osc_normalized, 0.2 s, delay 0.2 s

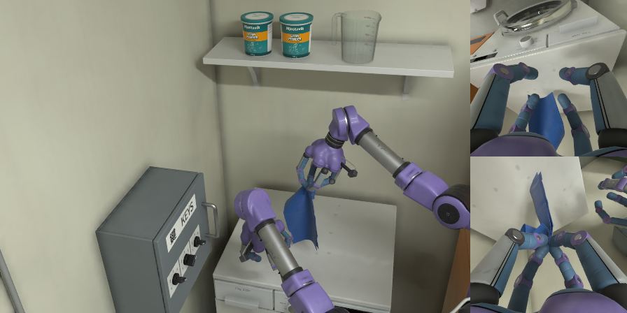R 827 22 1137, 25 30 -92, 46 80 39, 6, tips 0 -14 175, 12 1 174, 1 11 174, -9 -2 172. L 741 231 998, 17 -29 -94, 27 93 -24, 60, tips 0 40 179, 40 0 179, 0 -40 179, -40 0 179. Camera -308 838 2087, 77 -37 -51, -46 -88 -6

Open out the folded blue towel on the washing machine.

[0.050, 0.139, 0.027, 0.109, -0.026, -0.124, 1.00, 0.000, 0.000, 0.000, 0.000, 0.000, 0.000, 0.000, 0.000, 0.000, 0.000, 0.000, 0.000, 0.000, -0.001, 0.000, 0.000, 0.000, 0.000, 0.38, 0.000, 0.000, 0.000, 0.000, 0.000, 0.000, 0.000, 0.000, 0.000, 0.000, 0.000, 0.000]
